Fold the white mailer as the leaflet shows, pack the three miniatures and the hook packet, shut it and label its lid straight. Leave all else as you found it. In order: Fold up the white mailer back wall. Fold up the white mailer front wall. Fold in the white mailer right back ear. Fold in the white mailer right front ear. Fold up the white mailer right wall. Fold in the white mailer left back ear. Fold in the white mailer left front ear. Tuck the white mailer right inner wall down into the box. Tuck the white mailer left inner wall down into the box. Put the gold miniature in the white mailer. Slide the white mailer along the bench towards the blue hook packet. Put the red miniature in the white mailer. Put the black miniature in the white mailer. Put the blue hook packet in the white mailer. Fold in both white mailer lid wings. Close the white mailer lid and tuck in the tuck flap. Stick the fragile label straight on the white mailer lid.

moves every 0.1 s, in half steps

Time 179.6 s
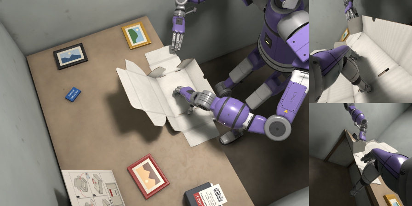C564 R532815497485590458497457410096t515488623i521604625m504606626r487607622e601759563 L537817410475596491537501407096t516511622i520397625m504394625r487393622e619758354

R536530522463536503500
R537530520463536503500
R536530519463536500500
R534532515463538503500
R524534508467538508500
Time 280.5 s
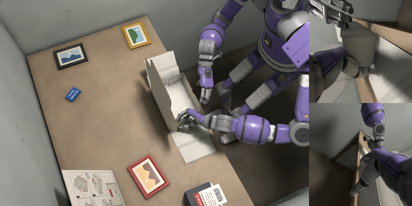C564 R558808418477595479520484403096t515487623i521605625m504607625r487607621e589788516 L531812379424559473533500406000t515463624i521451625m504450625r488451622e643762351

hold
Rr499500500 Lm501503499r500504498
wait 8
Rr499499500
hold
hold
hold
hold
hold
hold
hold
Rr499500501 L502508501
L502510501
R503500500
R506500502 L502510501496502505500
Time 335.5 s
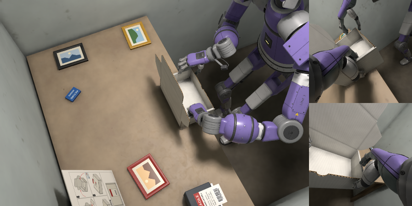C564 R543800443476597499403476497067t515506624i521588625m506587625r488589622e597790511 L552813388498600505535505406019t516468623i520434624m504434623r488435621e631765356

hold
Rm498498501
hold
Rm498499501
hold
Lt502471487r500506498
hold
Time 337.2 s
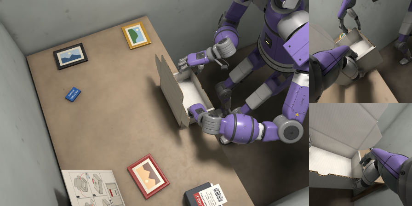C564 R543800443476597499403476497067t515506624i521588625m504588625r488589622e597790511 L552814388498600504535505406016t515467622i520436623m504436622r488437620e631765356

Lt502473488i500517494r501505498
hold
hold
Lt502470487i499521494m500511497r500504499
hold
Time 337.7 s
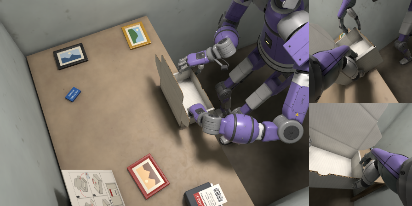C564 R543800443476597499403476497067t515506624i521588625m504588625r488589622e597790511 L552814388498600504535505406013t515466622i521438624m504438622r488438620e631765356

hold
Li499518493r500504499
Rm499499501 Lt503469486i499518493m501509497
Li500517493m501509497r500500501
Li501517493m501508498r500500501
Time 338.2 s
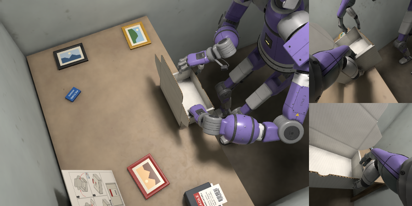C564 R543800443476597499403476497067t515506624i521588625m503588625r488589622e597790511 L553814387499600503535504406003t515461622i520442623m504442622r488442619e631765355

hold
L499506502
L500504503t502472486i497517493m500508496r500502500
L500502503
hold
L498500503m500509496r500503499
L496498502
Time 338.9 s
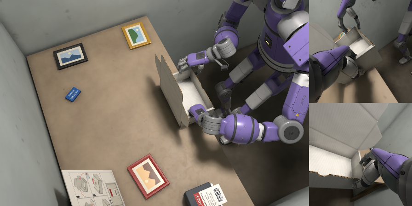C564 R543800443476597499403476497067t515506624i521588625m503588625r488589622e597790511 L553814387499600503535504406003t515461622i520443624m504443622r488443620e631765355

Rm500499502
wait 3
Rm501499501
hold
hold
L496502502t502480491i500512495m500507496
L497504500t500494498i500503499m500502499r500501500
L497506500t500501500i500499500m500499500r500499500
L496508499t500501500i500498500m500498500r500498500
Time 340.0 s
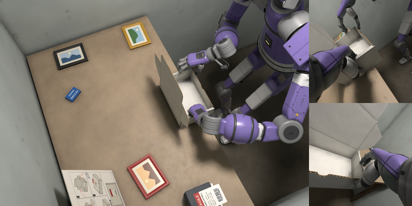C564 R543800443476597499403476497067t515506624i521588625m504588626r488589622e597790511 L552814387499600503535504406006t515463622i519443624m504443622r488443620e630765356

L497510498t500501500i500498500m500498500r500497500
Rm500499500 L497502498t500501499i500497500m500497500r500497500
L498466499498498499500t500508500i500493500m500493501r500492501
L500430500496496499500t500510501i501491501m500492502r500492501
L502414501496494499500t500508502i501494501r500494501
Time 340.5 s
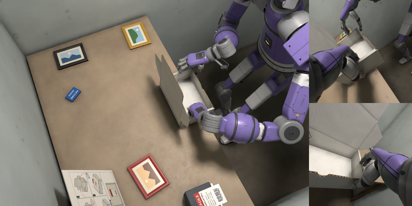C564 R543800443476597499403476497067t515506624i521588625m504588625r488589622e597790511 L552807387499600502536502407021t515471623i520435624m504435623r488435621e630763354

Rm500499501 L504420501497490498500i501498501r500497501
L511444496500476497500i501500501m500499501
L519470492500464497500m500499501r500499500
L519494492500466500500
Ri500499500 L513508492500474500500
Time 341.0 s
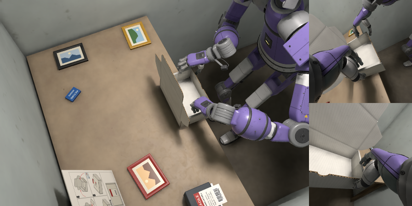C564 R543800443476597499403476497068t515506624i521588625m504588625r488589622e597790511 L555794386500600500554500416028t514475624i521432626m504432625r488432622e637759349

L508518496500484500500
L501520498i500499500
Rm499499502 L500522500
L498524499
Lm500498502
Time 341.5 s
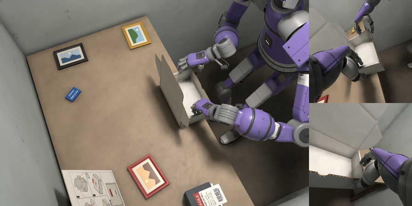C564 R543800443476597499403476497067t515506624i521588625m504588625r488589622e597790511 L556797386499600500562501422027t514475624i521431626m504434623r488431621e640760350

L504520495m500496503
Rm500498501 Lm500495504
Lm500495505
Lm499494505
Lm499494506
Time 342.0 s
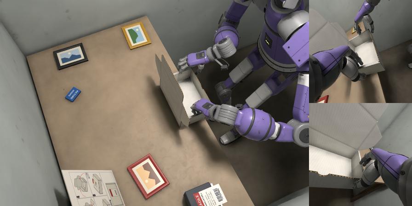C564 R543800443476597499403476497067t515506624i521587625m504588625r488589622e597790511 L556798386498600501562502422027t514475624i521431626m504434623r488431621e641760350

Rm499498501 Lm499493506
Lm499492506
hold
Lm500491506
Rm499497501 Lm500490506
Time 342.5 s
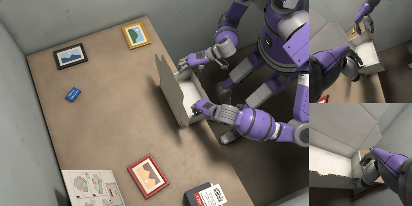C564 R543800443476597499403476497067t515506624i521587625m504589625r488589622e597790511 L556797386498600501562502422027t514475624i521431626m504434624r488431621e641760350

hold
Lm499489505
Rt500498500i500502500m500499500r500501500 Lt501501500i500499500m499487505r500498500
R499500502t500493500i500508500m500505501r500507500 L502510497t501507500i500493500m499480504r500493500
R500484503t500488500i500513500m500512501r500512500 L501494496t500512500i500488500m499472503r500487500
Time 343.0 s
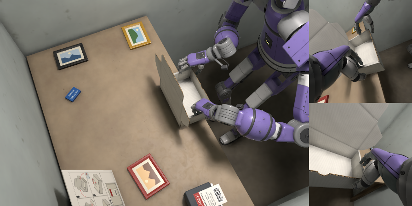C564 R544800443476597499403476497072t515503624i521590625m504590626r488591622e597790511 L557797385498600500562501422032t515477624i521429626m504431625r488429622e641759349

R495470514t500485499i500515499m499519500r500512500 L499480492500494497500t500516500i500484500m499468501r500486500
R490464527t500489499m500513499r500509500 L500468487501486498500t500518500i500483500m500480497r500483500
R473466543i500504499m500506499r500507500e500496513 L502470474501474498500t500518500i500483499m500492497r500484500
R449474552 L504480461500462500500t500518500i500485500m501495499r500482500
R432488562501496498500m500499500 L505490456502456501500t500514499i500489500m501494500r500485500
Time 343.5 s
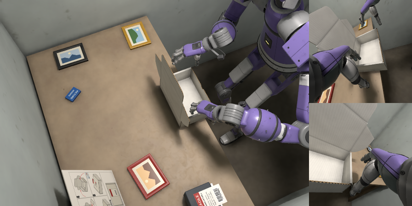C564 R537792452478597499403478497096t515488623i521604625m504607626r487607622e595789514 L557791380499600501576501435090t515505625i521402626m504398625r487402622e645756347

R424498573502492497500 L504496458502454501500i500493498
R432506584502492494500 L504500461500454500500i500496499
R448510591500490493500 L506504465500454500500
R448510583500488493500 L507506468500454500500
R440512575502488494500e481456576 L507508468498454499500
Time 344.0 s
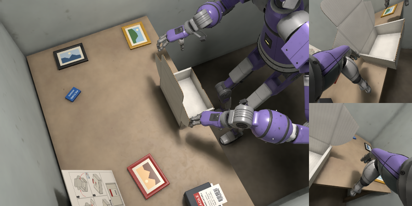C564 R520793474484599498402483487096t515488623i521604625m504606626r488607622e590781535 L558790369498600501597502474096t515512623i521394624m504393626r487393622e654753346

R430514570502490494500 L505508466498454499500
R427514568502490494500 L504506468500456500500
R424512568502488494500 L505506466499454502500
R423512567500488493500 L507508468500452500500
R424512566500488493500 L505508466498454499500
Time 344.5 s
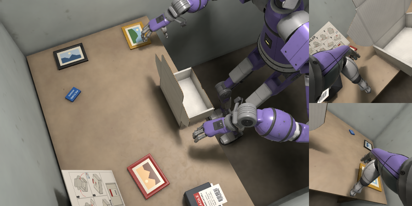C564 R502796491490599499403489477096t515488623i521604625m504606626r488607622e582769549 L560792361498600500599502513096t515512623i521394624m504393626r487393622e657756348

R423512567502490494500 L505508466498454499500
R423514567502490494500 L505506466500454500500
R425514564502488494500 L505506469500456500500
R435528557502490494500 L506506479498470499500
R448546546501492496500 L502502491498488499500
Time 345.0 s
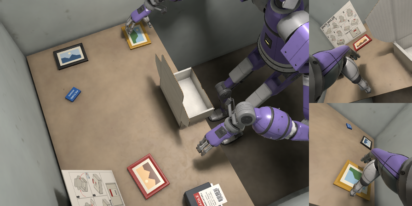C564 R482799509497600499406497467096t515488623i521604625m504606626r488607622e571760552 L561794352498600500585502553096t515512623i521394624m504393626r487393622e656761352

R470540527
hold
hold
hold
hold
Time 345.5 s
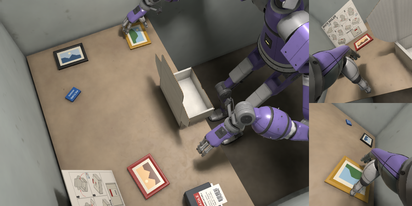C564 R477806514498600499407498464096t515488623i521604625m504606626r488607622e569760550 L561794351499600499584502555096t515512623i521394624m504393626r487393622e655762352

hold
hold
L502500501
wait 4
Lt500503499i500496498m500499499
Lt499511495i500488493m500492495r500496497
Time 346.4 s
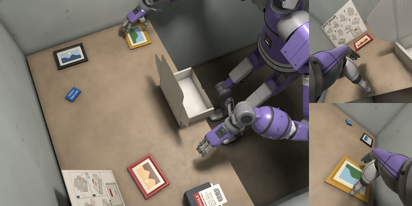C564 R477806514498600499407498464096t515488623i521604625m504606626r488607622e569760550 L561794351499600499584502555096t515514622i521392623m504393625r487393622e655761352

Lt499518490i500482489m500485490r500489493
Lt501519487i499484488m500484489r500481487
Lt499513489i500487489m500485489
Lt501506493i500493493m500490492
Lt500504496r500494494
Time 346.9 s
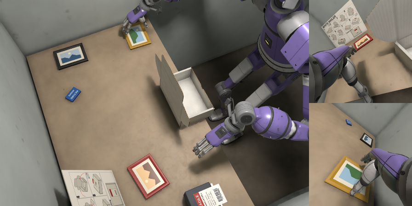C564 R477806514498600499407498464096t515488623i521604625m504606626r488607622e569760550 L561794351499600499584502555096t514535608i521371608m504372610r487374609e655761352

hold
hold
Rt500497499i500506498m500502499r500500499
Rt499489495i500515493m500509495r500504497
Rt499482489i500521487m500515490r500511493
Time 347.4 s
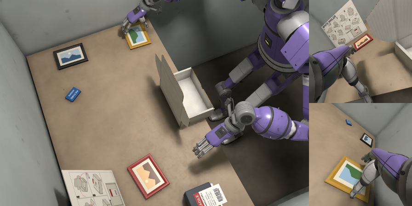C564 R477806514498600499407498464096t514480620i521613621m504612622r487609620e569760550 L561794351499600499584502555096t515537607i521370607m504370608r487370604e655761352

Rt503481486i500520486m500515489r500520487
Rt502487488i500513489m500514488r500515489
Rt500493493i500506493m500510492
Rr500506495
hold
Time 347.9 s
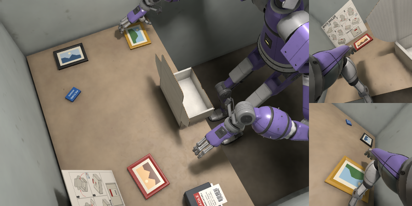C564 R477806514498600499407498464096t515464606i521629607m503630609r487629606e569760550 L561794351499600499584502555096t515537607i521370607m504370608r487370604e655762352

R500504500t500502502i500497503m501497502r500497503
R498524499t500505505i500496504m501495504
R500544497i500495504m500495504r500495504
R500548497t500504504i500496504m500496504
R500540497t500501501i500499501m500501500
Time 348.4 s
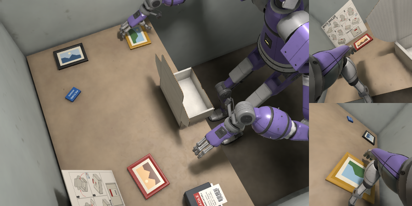C564 R476814513498600499407498464096t515469612i521624613m504624614r487624610e570763548 L561794351499600499584502555096t515537607i521370607m504370608r487370604e655762352

R498532499t500505502i500496502m500499500
R500528500t500501500i500499500
R500514500t500504502i500496502m500497502
R502504501t500508505i500494503m500496502
Rt500513507i500491504m500495502
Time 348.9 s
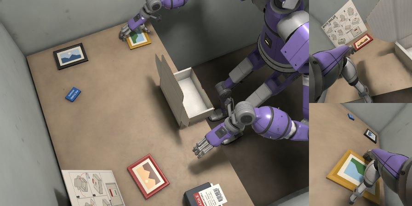C564 R476819513498600499407498464096t515474614i521619615m504622614r487624610e570765546 L561794351499600499584502555096t515537607i521370607m504370608r487370604e655761352

R500500500t500495498i500504498m500502500
Rt500491495
Rt500491495
Rt500497498
hold
Rt500501500
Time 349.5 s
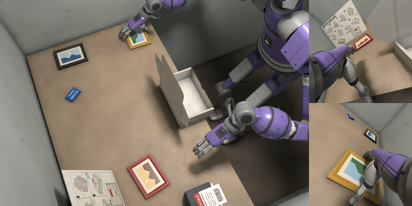C564 R476819513498600499407498464096t515470612i521623613m504624614r487624610e570765546 L561794351499600499584502555096t515537607i521370607m504370608r487370604e655762352

R498500499
hold
R500500500
Rt500504503i500495504m500494504r500494504
Rt500508506i500489508m500488508r500488508
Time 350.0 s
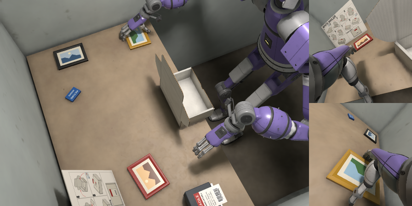C564 R476819513498600499407498464096t515473614i521620615m504620617r487621613e570765546 L561794351499600499584502555096t515537607i521370607m504370608r487370604e655762352

Rt500509506i500488508m500487508r500488508
Rt500507504i500487507m500488506r500488507
Rt500502502i500497502m500494503r500495503
Rt500500499i500496501m500499500r500499500
Rt500508502i500493502m500498499r500499500
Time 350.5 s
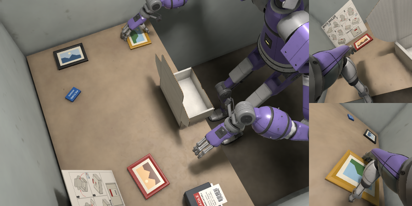C564 R476818513497600499407497464096t515477618i521611621m504612623r487611619e570765546 L561794351499600499584502555096t515537607i521370607m504370608r487370604e655761352

Rt500516505i500489503m500496500
Rm500495501
Rt500517505i500486505m500491503
Rr500498501
hold
Rt499516504i500485505r500497501
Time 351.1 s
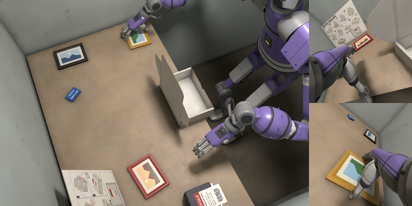C564 R476818513498600499407497464096t516480619i521611621m504611623r487611619e570765546 L561794351499600499584502555096t515537607i521370607m504370608r487370604e655762352

R500496500
R500484500
R508460496
R523434489
R546430479
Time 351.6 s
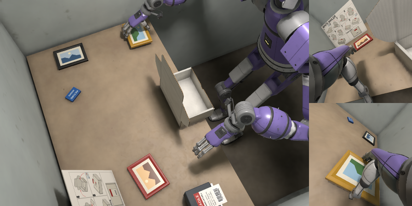C564 R479810512498600499407498464096t516481619i521612621m504611623r487611619e571762550 L561794351499600499584502555096t515537607i521370607m504370608r487370604e655762352

R572448466500498500500t497515504r501496501
R591462458499498502500
R595466456e557508520
R595468456499500502500
R593468455
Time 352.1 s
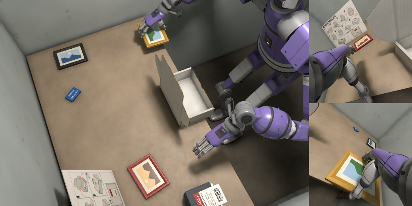C564 R502799501496600499407495464096t516480619i521611622m504611624r488611619e585763557 L561793351499600499584502555096t515537607i521370607m504370608r487370604e656761352

R588472448
R579478434498498499500
R564484418
R540492405
R530496395500498500500
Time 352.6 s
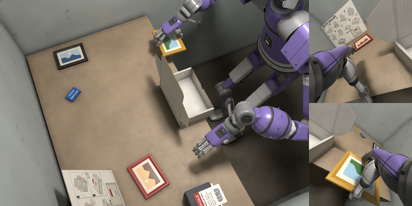C564 R520793482495600498407495464096t516480619i521611622m504611624r488611619e587770550 L561793352499600499584502555096t515537607i521370607m504370608r487370604e655761352

R528498391
R533498395498498499500
R542498399
R545498399
R544498398500498500500
